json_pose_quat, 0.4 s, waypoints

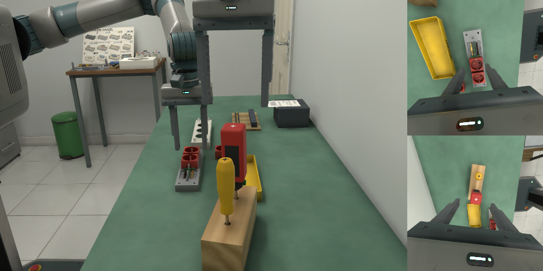R 715 -240 278, 0 0 -100, -98 22 0, 94. L 604 11 81, 1 0 -100, -100 0 -1, 63. Base. Camera 697 -825 443, -6 93 -37, 100 5 -4
{"right": {"position": [0.715, -0.240, 0.278], "rotation": [0.001, -0.625, 0.780, 0.001], "gripper": 0.094}, "left": {"position": [0.604, 0.011, 0.081], "rotation": [0.005, -0.706, 0.708, -0.003], "gripper": 0.063}, "base": [0.000, 0.000, 0.000]}

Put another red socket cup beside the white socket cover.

{"right": {"position": [0.716, -0.240, 0.278], "rotation": [0.001, -0.625, 0.780, 0.000]}, "left": {"position": [0.597, 0.006, 0.037], "rotation": [0.001, -0.706, 0.708, -0.003]}}
